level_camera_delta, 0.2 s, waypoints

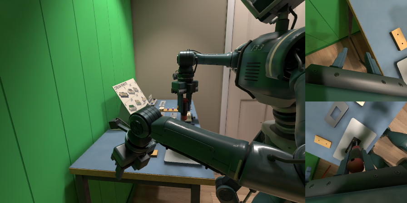R 127 209 671, -3 100 1, 83 2 55, 32. L -90 318 424, -33 87 35, 72 0 69, 48. Base. Camera 381, -1 25 97, 100 4 0

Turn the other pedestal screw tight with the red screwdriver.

R500503500499499501494 L500500500 B500500500
